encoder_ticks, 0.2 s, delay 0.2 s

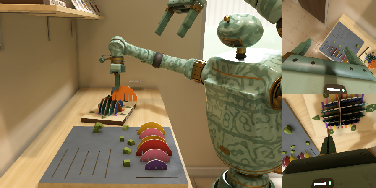R joints 118 80 -85 97 -137 137 -2, 461 -487 179, 0 1 -100, -53 -85 -1, 2. L joints 154 22 -86 80 150 -129 106, 522 107 473, 53 0 -85, 0 -100 0, 110. Torso joints 198. Base. Camera 916 751 490, -42 -87 -26, -90 43 2
3393,2964,1085,3155,495,3609,2024,2,3800,2301,1070,2956,3759,577,3256,110,198,0,0,2048

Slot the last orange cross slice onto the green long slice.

3471,2914,1024,2878,379,3666,1775,0,3793,2304,1070,2964,3752,582,3257,110,202,0,0,2048
